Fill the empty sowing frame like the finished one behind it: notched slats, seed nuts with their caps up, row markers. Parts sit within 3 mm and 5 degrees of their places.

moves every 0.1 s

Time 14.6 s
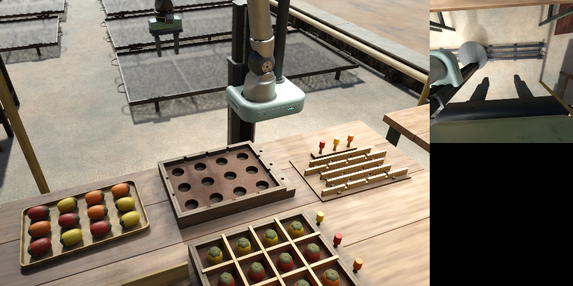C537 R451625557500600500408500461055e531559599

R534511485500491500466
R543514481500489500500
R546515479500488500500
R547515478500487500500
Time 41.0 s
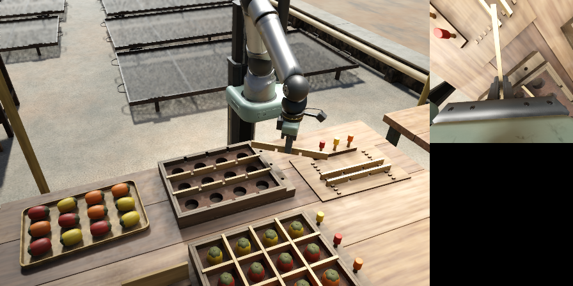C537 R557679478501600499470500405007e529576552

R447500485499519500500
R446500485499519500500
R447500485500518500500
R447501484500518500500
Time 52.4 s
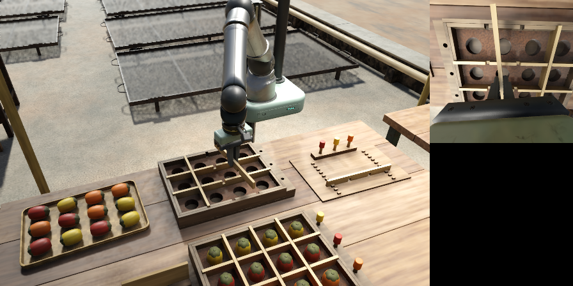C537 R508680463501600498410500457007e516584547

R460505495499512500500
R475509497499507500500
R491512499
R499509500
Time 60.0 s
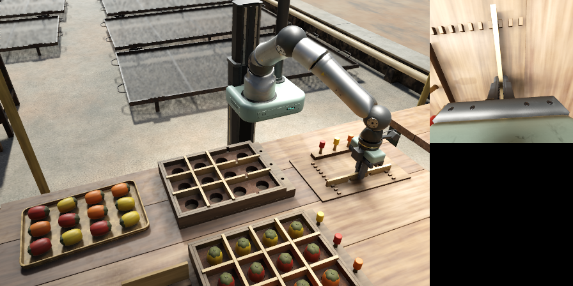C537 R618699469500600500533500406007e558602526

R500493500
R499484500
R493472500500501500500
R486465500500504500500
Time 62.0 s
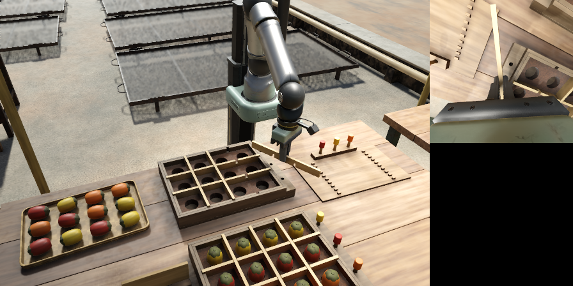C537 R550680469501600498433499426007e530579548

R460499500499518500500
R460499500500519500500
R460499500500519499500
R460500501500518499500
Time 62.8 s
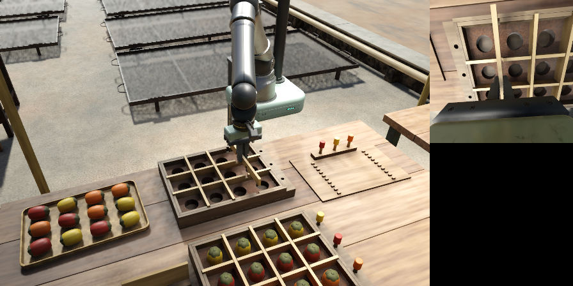C537 R518681469501600497407500464007e520580550

R500509500
hold
R500500500
hold
R500500500
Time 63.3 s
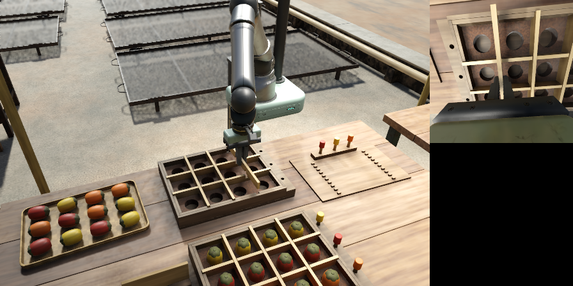C537 R517685469501600497407500464007e520580549

R500502500
R501504500
R501505500
R501505500
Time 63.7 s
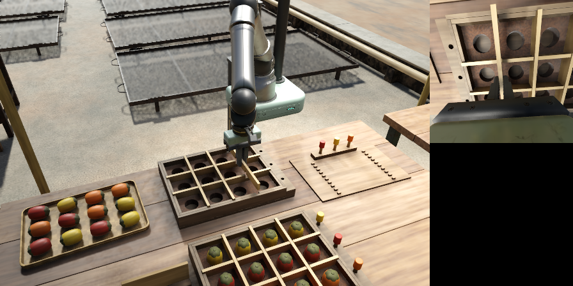C537 R518686469501600497407500464007e520581549

R500505500
R500505500
R499505500
R499504500
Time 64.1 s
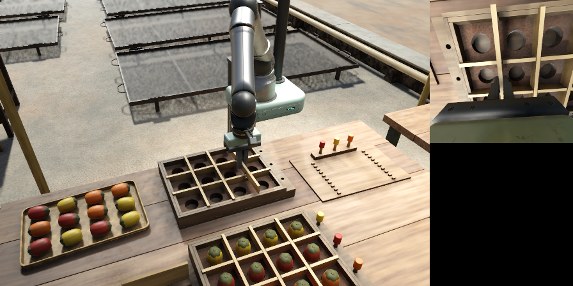C537 R518688469501600497407500464007e519582548

R499504500
R500505500
R500505500
R500504500501500501500
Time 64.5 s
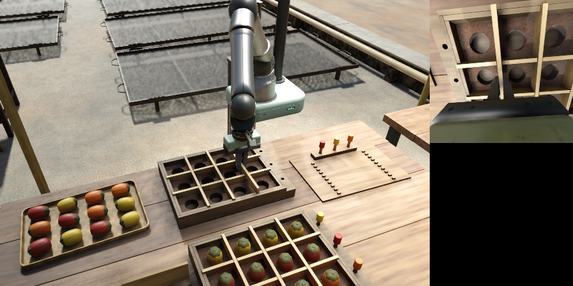C537 R517690469501600497407500464007e519582547

R500504500
R500505500501500500500
R500505500502500500500
R500505500502500501514
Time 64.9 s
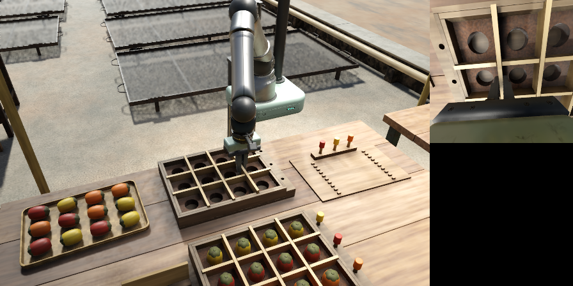C537 R517692469500600499407500464007e519584545

hold
R500500500500500500500
hold
hold
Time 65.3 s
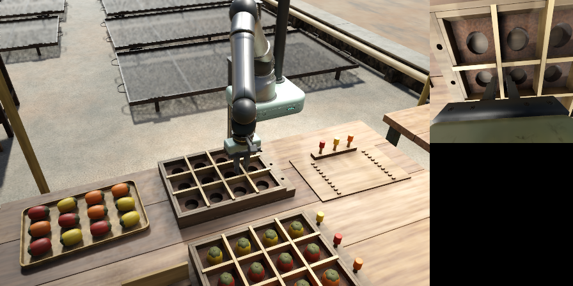C537 R517693469500600500407500464021e520584544

hold
R500493500
R500483500
R498468500498503501500
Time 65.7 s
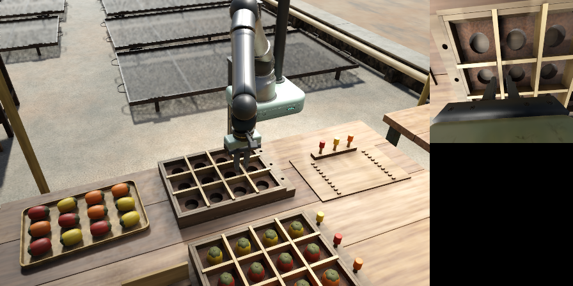C537 R517689469500600500407500464021e520583546

R495457499496507502500
R486452497493512503500
R475456495492515503528
R464466493491516503500
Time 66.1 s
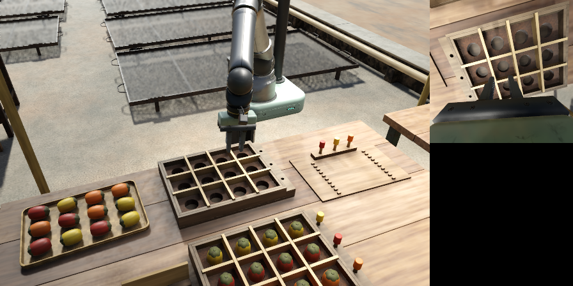C537 R509668467494599489402493483045e523575555

R455476491491516504500
R450486490491517504500
R448494489491517504500
R447499489491516504500e487507496
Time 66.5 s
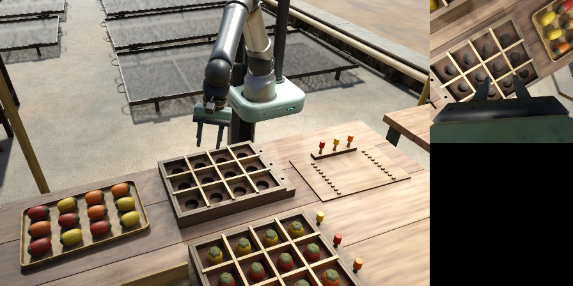C537 R487663462485596478401487510049e521575557

R447500489491516504500e486508495
R447500490491516504500
R447500489491516504500
R447501489491517505500
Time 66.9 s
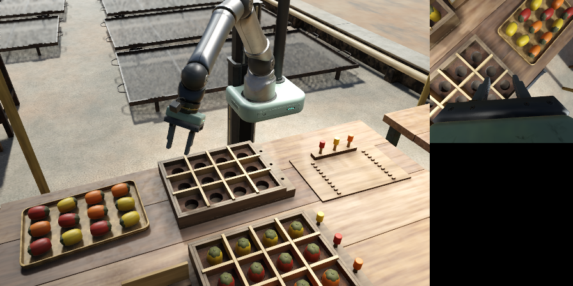C537 R464663457473592471408484536049e515579553

R447500489491517505500
R448500489490516504500
R447500490490516504500
R447500490491516505500
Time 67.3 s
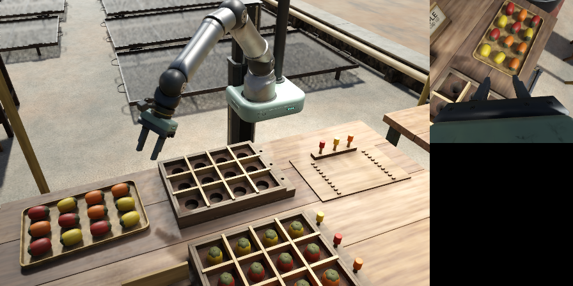C537 R441663452460585467421486560049e510586547

R448501489491516505500
R448504489491517504500
R449509489491517504500
R454520490491516505500
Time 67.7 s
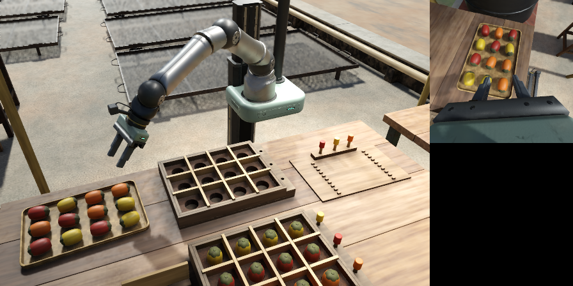C537 R421665448448579468437491577049e504599538

R460530492490516505500
R471539494491515504500
R482542496493513503500
R493534498495508502500
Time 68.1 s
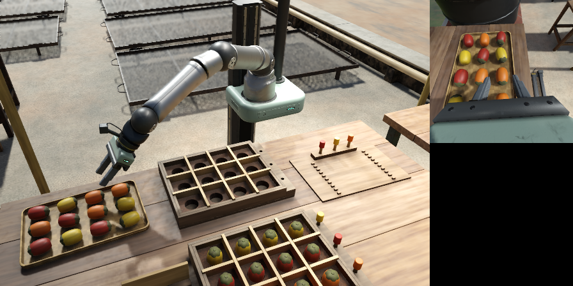C537 R407682445437572471458499591049e501616529

R498522499498504502500
R499510500
R501504499500500500500
hold
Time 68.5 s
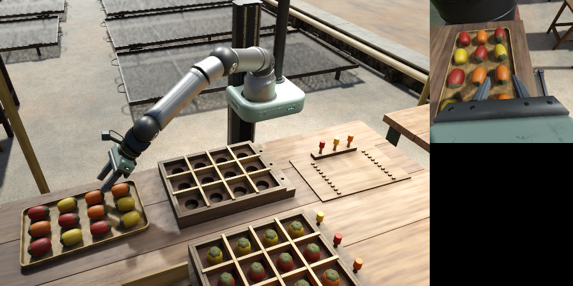C537 R407686445435571471459500591049e502619527

R500500501
R499501500
R497506499
R495513498
R493520497
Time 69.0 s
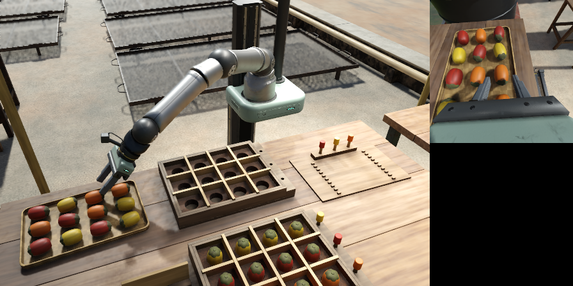C537 R406689444435571472459500591049e501622526

R492522497
R494520497
R496514499
R498507500
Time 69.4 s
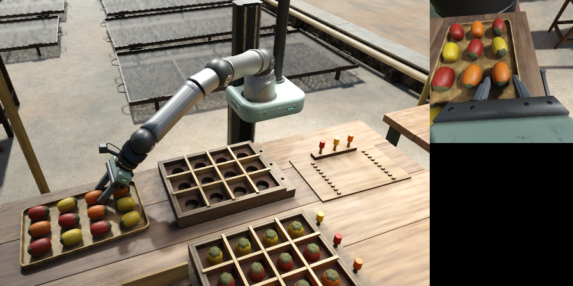C537 R403697443435571472459500591049e498630525

hold
hold
R500500500500500500484
hold
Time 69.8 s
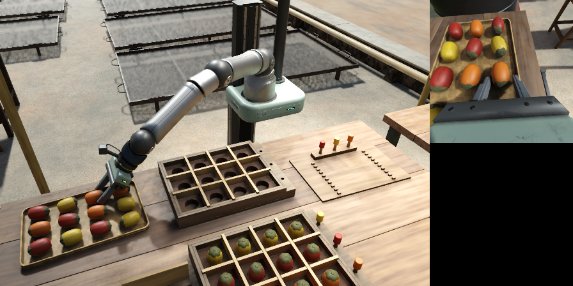C537 R403698443435571471459500591044e498630525

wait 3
R500500500500500500496
hold
hold
R500492499
R501482500500500499500
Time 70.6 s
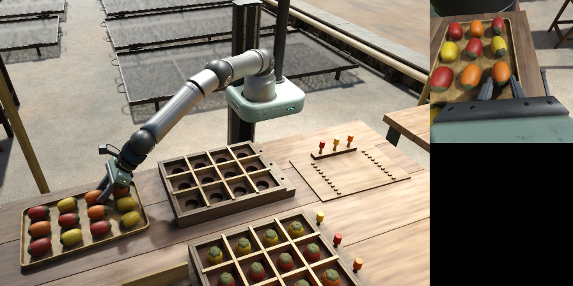C537 R403698443435571472459500591036e498630525

R505468500502500494500
R511460501505500489500
R524459502506500485500
R538464503506500483500
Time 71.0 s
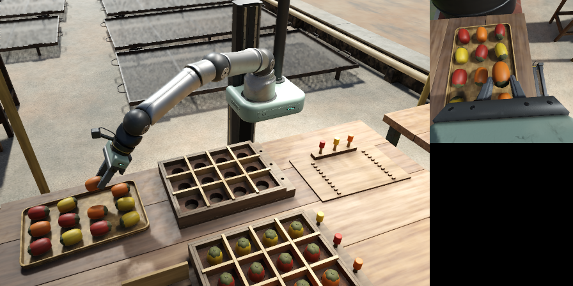C537 R408681444446581476459500591036e495624529

R550475503507501482500
R557487504508501482500
R560495504508501482500
R561499504507501481500
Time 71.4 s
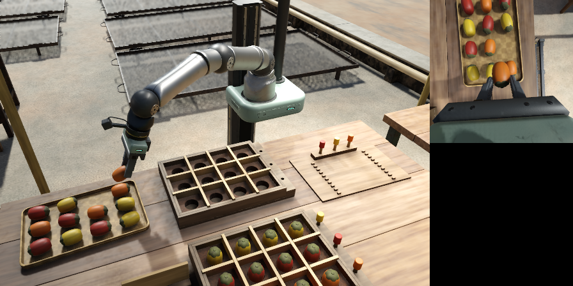C537 R432673446469594486460501592036e500617529

R561502504507500481500
R562501504508500481500
R563501504508501481500
R561502504508501481500e505498500
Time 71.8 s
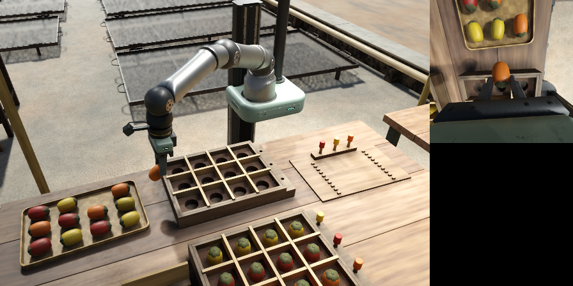C537 R455673447493600496461501592036e504613529

R561501505507501481500
R561501505508501481500
R562501504508500481500
R562502504508500481500
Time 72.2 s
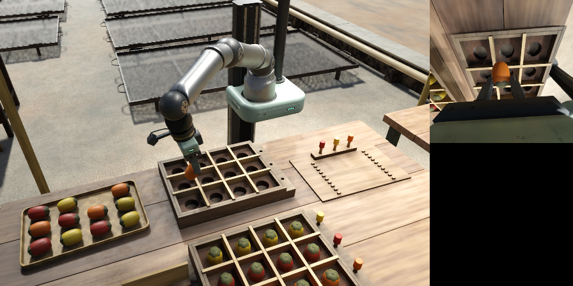C537 R484673450523597509462501593036e507612528

R562501504507501481500
R562501504507501481500
R561502504508501481500
R561503504508501482500
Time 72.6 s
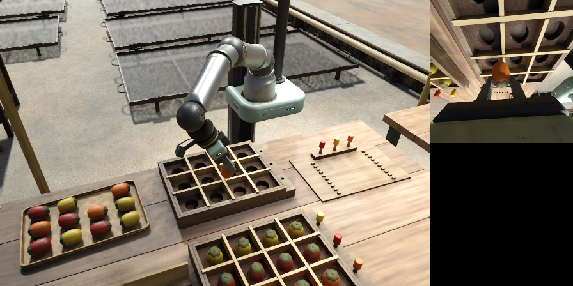C537 R511673452549585518463501593036e510612527

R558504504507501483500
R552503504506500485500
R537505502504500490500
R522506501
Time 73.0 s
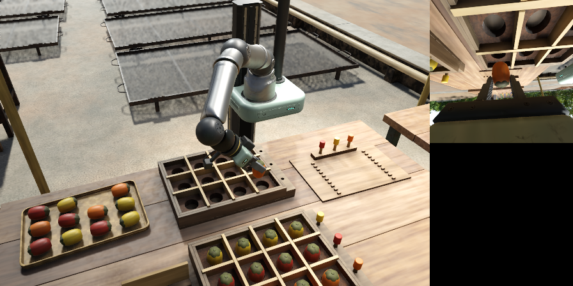C537 R531675454565572525464500593036e513612525

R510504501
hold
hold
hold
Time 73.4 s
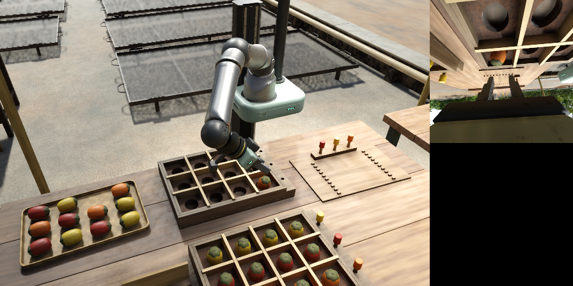C537 R535676454566571525464500593032e513611525

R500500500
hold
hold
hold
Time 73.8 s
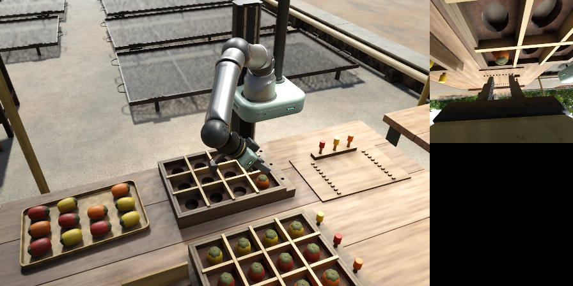C537 R535676454566571525464500593032e513611525

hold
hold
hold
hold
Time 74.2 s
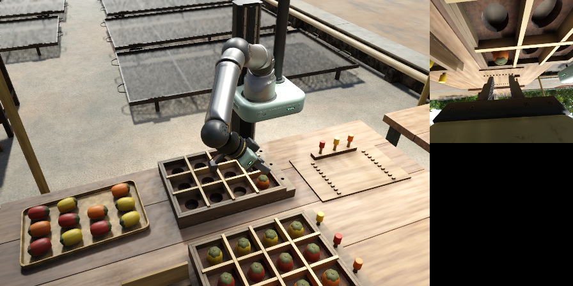C537 R535676454566571525464500593032e513611525

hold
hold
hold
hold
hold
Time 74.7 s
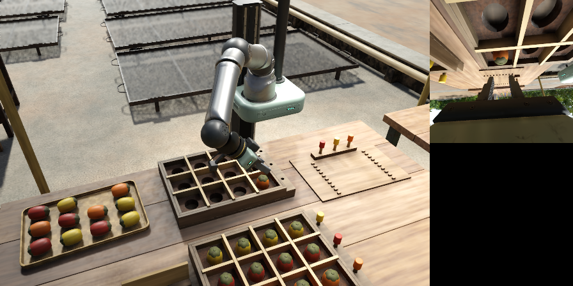C537 R535676454566571525464500593032e513611525

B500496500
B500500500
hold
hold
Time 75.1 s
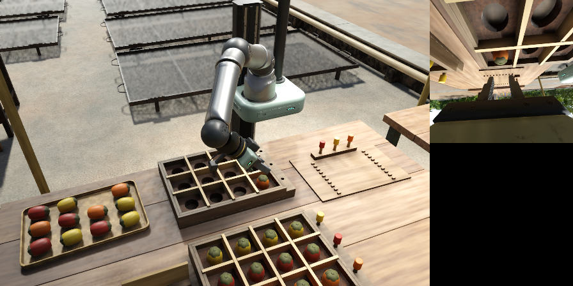C537 R535676454566571525464500593032e513612525

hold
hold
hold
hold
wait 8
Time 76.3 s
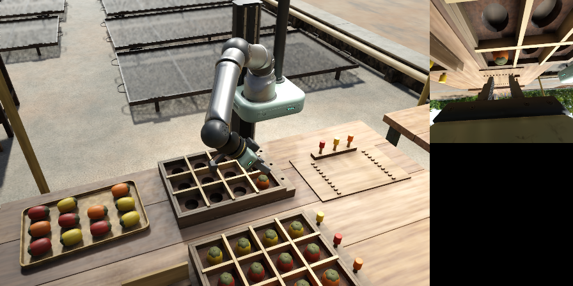C537 R535676454566571525464500593032e513611525

R500496500500500500517
R500492500
R500491500
R500492500
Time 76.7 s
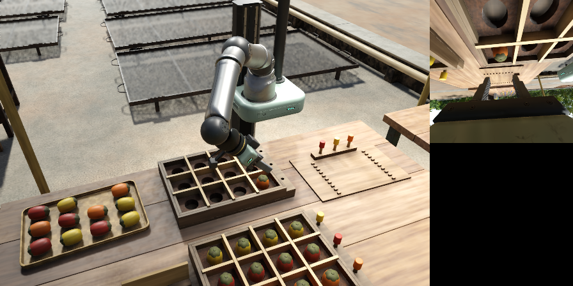C537 R535673454566571525464500593049e514611526

R500494500
hold
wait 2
B500499500
B500494500
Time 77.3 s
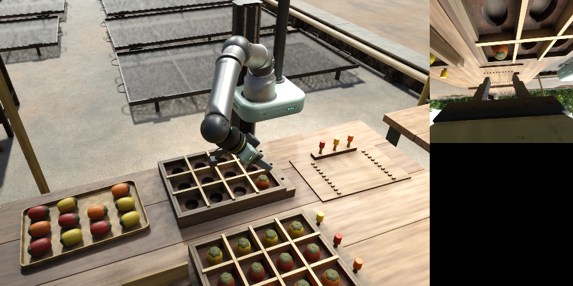C537 R535672454566571525464500593049e514610526

B500487500
B500480500
B499474500
B499468500
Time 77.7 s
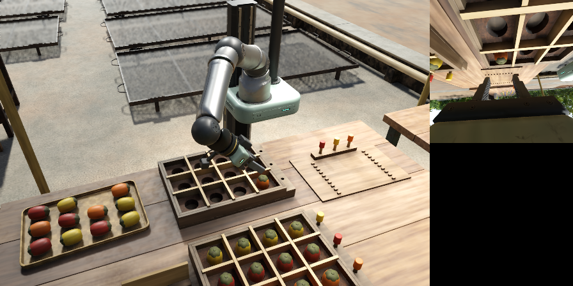C537 R529672452566571525464500593049e506610523

B500462500
R500501499 B500456501
B499451501
B499447500
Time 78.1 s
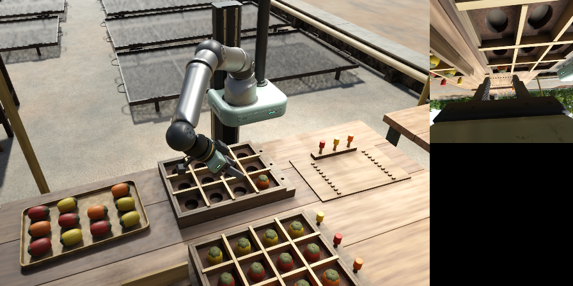C537 R510672445566571525464500593049e489610516

B499443500
B499439501
B499435501
B499432500
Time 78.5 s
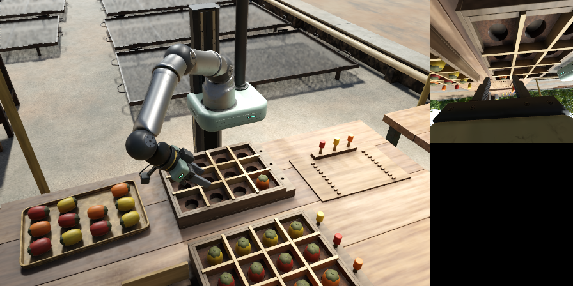C537 R486672435566571526464500593049e464610507

B499430500
B498429500
B498428501
B499428501
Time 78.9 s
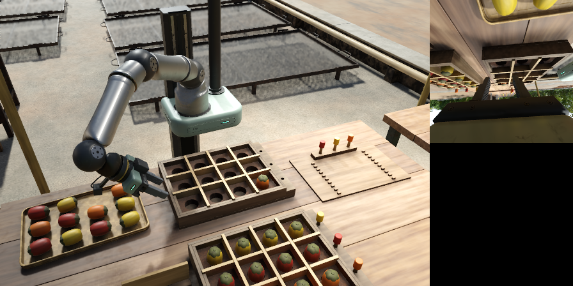C537 R456672424566571526464500593049e435610496

B499428501
B499430500
B499432500
B498433500
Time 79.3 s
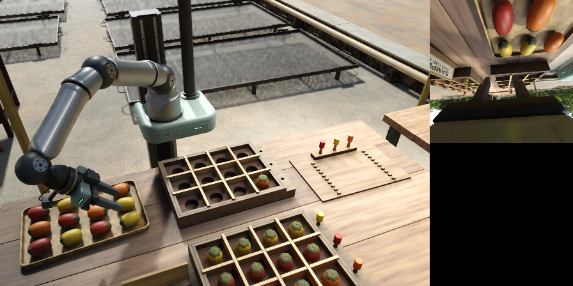C537 R428672413566571526463500593049e406610484

B498435501
B499439501
B499443500
B499448500
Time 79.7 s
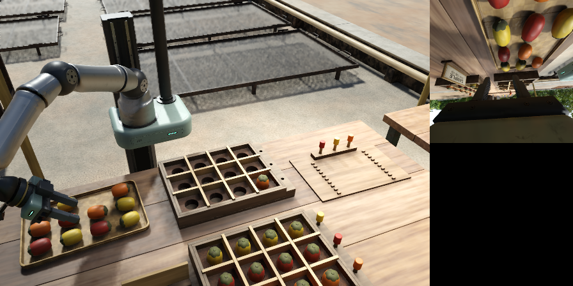C537 R402672403566571526463500593049e381610475

B499452500
B499457501
B499463501
B499469500
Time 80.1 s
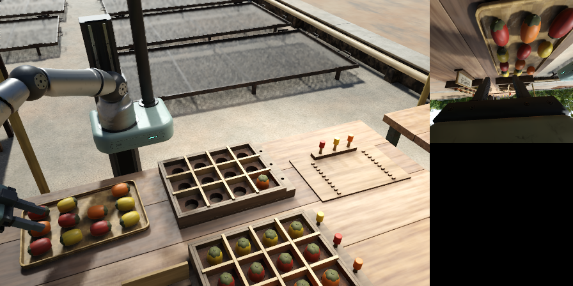C537 R384672396566571526463500593049e363610468

B500475500
B500482500
B499489500
B500495500
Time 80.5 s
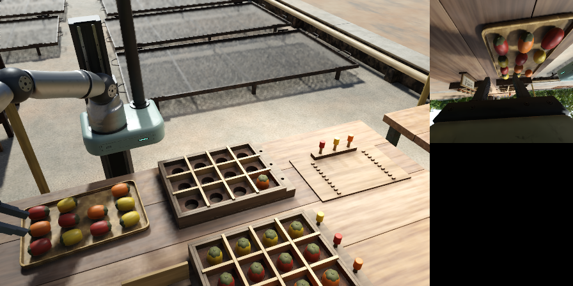C537 R377672393566571526463500593049e355610465

hold
hold
hold
hold
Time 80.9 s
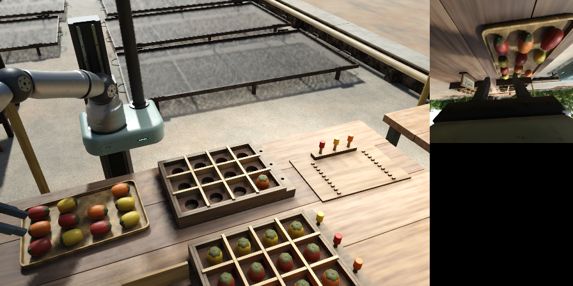C537 R377672393566571526463500593049e355610464

hold
R497503504
R493508508500499500500
R486515515
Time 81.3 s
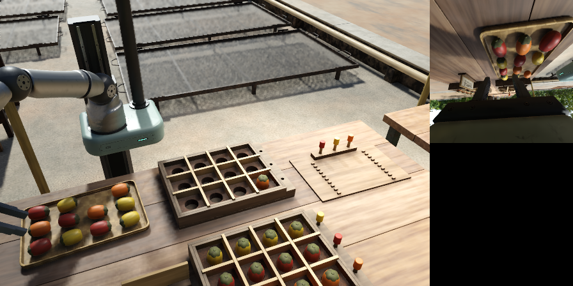C537 R376673394565571526463500593049e354609465

R482522522500498500500
R479524525
R480523524501498500500
R484517518
